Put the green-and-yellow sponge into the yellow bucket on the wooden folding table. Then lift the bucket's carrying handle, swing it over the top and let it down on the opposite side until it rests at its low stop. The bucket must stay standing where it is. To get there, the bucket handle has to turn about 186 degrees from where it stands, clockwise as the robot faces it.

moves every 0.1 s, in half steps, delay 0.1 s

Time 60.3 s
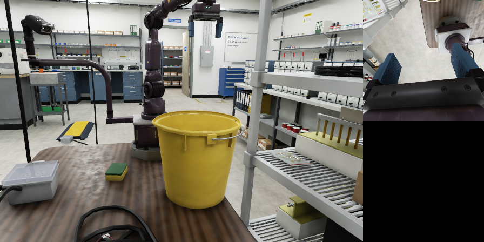C514 R522477482500600500402500479094e469456528

hold
R490510497
R475524494500502500500
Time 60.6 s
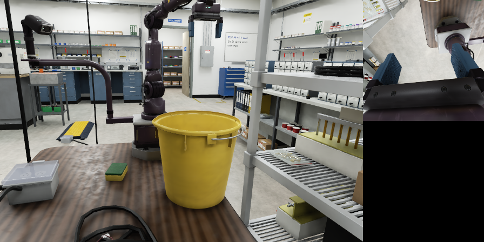C514 R522477482500600500402500479094e469456528

R457540490500504500500
R442556486500504500500
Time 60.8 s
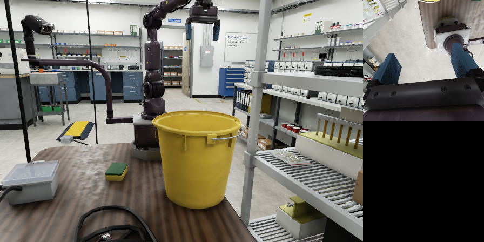C514 R518480481500600500402500480094e467456530

R431566484500504500500
R425570483500506500500
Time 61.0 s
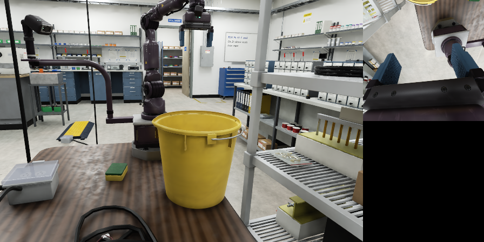C514 R511487480500600500402500482094e464457533

R424572482500506500500
R424572482500504500500
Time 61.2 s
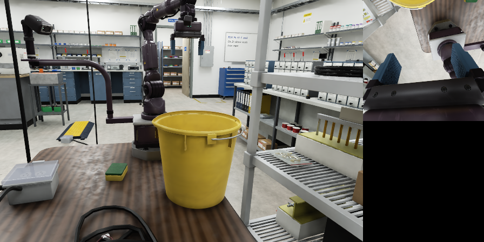C514 R503495478500600500401500484094e460457538

R425570483498504501500
R425570483500506503500
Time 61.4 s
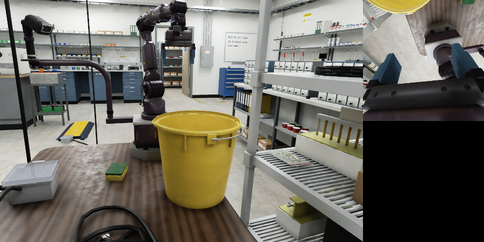C514 R495503476501600500401501485094e458458541

R426572481500506500500
R426572481500506500500
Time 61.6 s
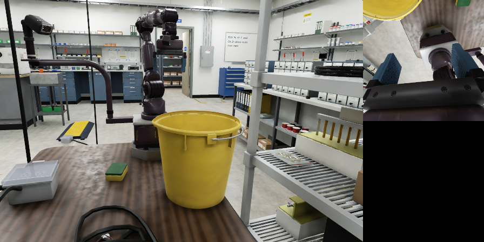C514 R487511474500600500401500488094e457459543

R424572482500506500500
R424572482500506503500
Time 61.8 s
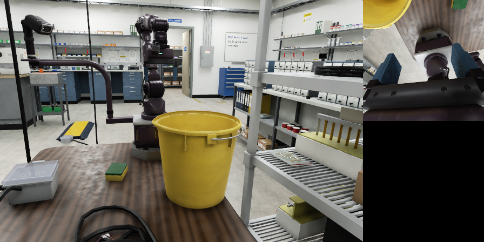C514 R478519472501600500401501490094e457459544

R427572482
R427572482500504500500
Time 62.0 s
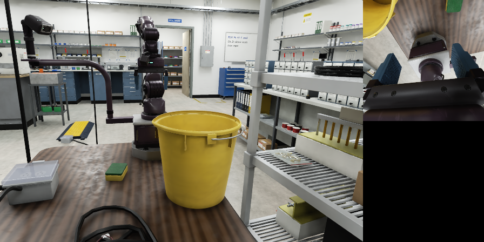C514 R470527470500600500400500492094e458459542

R430574483500506500500
R432578483498506501500
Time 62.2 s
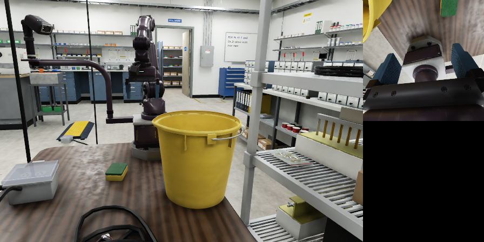C514 R462535469501600500400501493094e459458539

R436582485498506501500
R441586484500506500500
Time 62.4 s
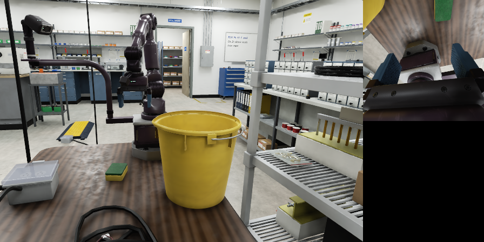C514 R455543467500600500400500495094e462457533

R448590484500506500500
R452594486498506501500
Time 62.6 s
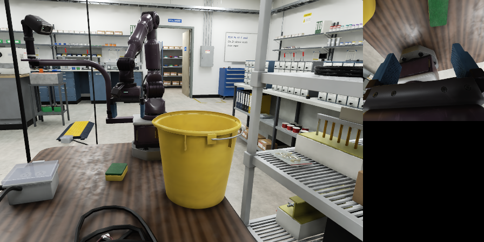C514 R449553465501600500400501498094e465456523

R459596488500506503500
R464598489
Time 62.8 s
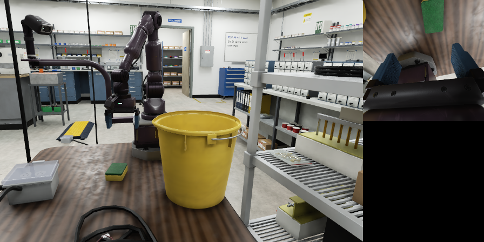C514 R444563464501600500400501500094e469458511

R471600492498504501500
R478600494
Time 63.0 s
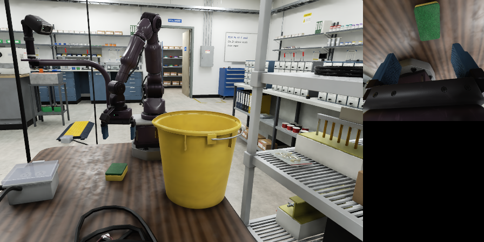C514 R440574463500600501400500501094e469462498

R485586496500502500500
R490564497
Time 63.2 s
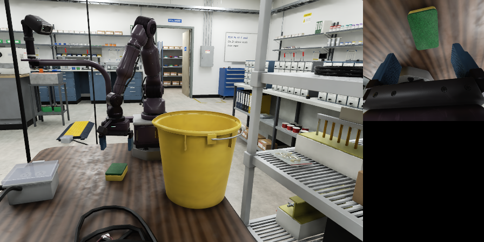C514 R438585463500600500400500502094e465468487

R496538495
R500516497
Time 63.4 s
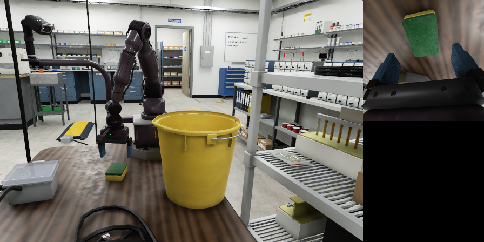C514 R437591463500600501400500503094e461472481

hold
hold
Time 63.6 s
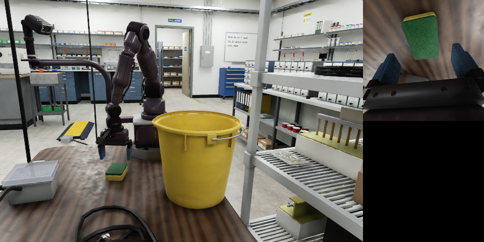C514 R437592463500600500400500502094e459474480

R500502500
R500522500
R499544498
